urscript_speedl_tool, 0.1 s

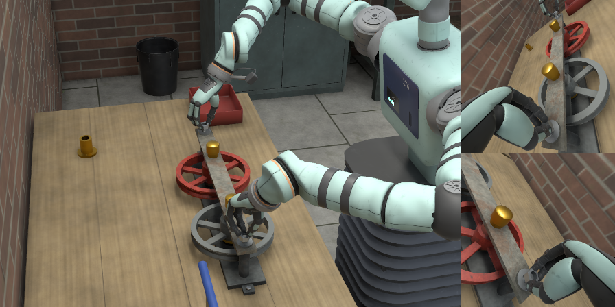R -61 852 1491, 1 100 1, -84 1 -55, 10, tips 11 31 103, 18 55 105, 4 51 104. L 32 848 1055, 1 100 -1, 78 -1 -62, 6, tips 15 -31 102, 18 -48 104, 4 -51 105. Base. Camera 970, 0 53 85, 100 0 0

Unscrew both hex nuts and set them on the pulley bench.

speedl(in_tool([-0.005, 0.002, -0.001, 0.00, 0.00, -1.88]), a=5) # right
rq_move(255) # right
set_thumb([-0.003, -0.052, 0.039]) # right
set_index([0.003, 0.031, 0.021]) # right
set_middle([0.001, 0.017, 0.011]) # right
speedl(in_tool([0.000, 0.000, 0.000, -0.01, 0.02, -1.92]), a=5) # left
rq_move(255) # left
set_thumb([-0.007, 0.045, 0.030]) # left
set_index([-0.002, -0.039, 0.023]) # left
set_middle([-0.004, -0.025, 0.012]) # left
set_base([0.000, 0.000, 0.00])
